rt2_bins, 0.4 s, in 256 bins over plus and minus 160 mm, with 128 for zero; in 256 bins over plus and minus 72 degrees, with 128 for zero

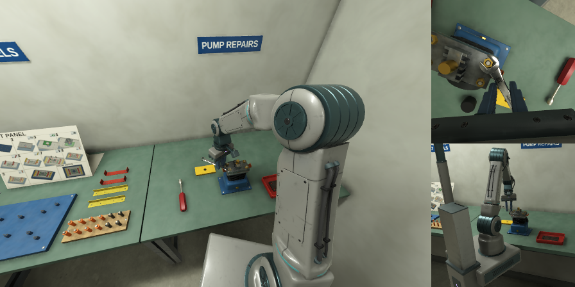R 438 226 171, -5 0 -100, -78 63 4, 21. Base. Head 11 43. Camera 0 168 724, 72 14 -68, 19 -98 0

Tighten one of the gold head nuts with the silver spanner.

0 119 132 127 129 132 126 255 128 128 128 128 128
